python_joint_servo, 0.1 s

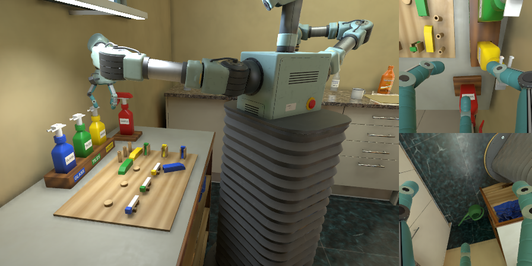R joints 0 116 15 126 -93 104 96, 306 -388 312, 0 0 -100, 0 100 0, 142, tips 0 -82 147, 71 41 147, -71 41 147. L joints 104 67 -95 74 -130 123 46, 489 538 235, 1 1 -100, 15 99 1, 71, tips 0 44 147, 38 -22 147, -38 -21 147. Torso joints 393. Base. Camera -569 703 494, 80 -48 -36, -51 -86 2
right.servo_j([0.002, 2.019, 0.265, 2.204, -1.629, 1.817, 1.678])
right.gripper.move(0.142)
right.move_thumb(0.000, -0.082, 0.147)
right.move_index(0.071, 0.041, 0.147)
right.move_middle(-0.071, 0.041, 0.147)
left.servo_j([1.817, 1.163, -1.656, 1.290, -2.268, 2.139, 0.804])
left.gripper.move(0.071)
left.move_thumb(0.000, 0.044, 0.147)
left.move_index(0.038, -0.022, 0.147)
left.move_middle(-0.038, -0.021, 0.147)
torso.move(0.393)
base.move(0.000, 0.000, 0.000)

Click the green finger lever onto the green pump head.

right.servo_j([0.001, 2.018, 0.265, 2.204, -1.629, 1.817, 1.678])
left.servo_j([1.664, 1.273, -1.540, 1.603, -2.245, 2.073, 1.386])
left.gripper.move(0.072)
left.move_thumb(0.000, 0.044, 0.146)
left.move_index(0.037, -0.023, 0.147)
left.move_middle(-0.039, -0.021, 0.147)
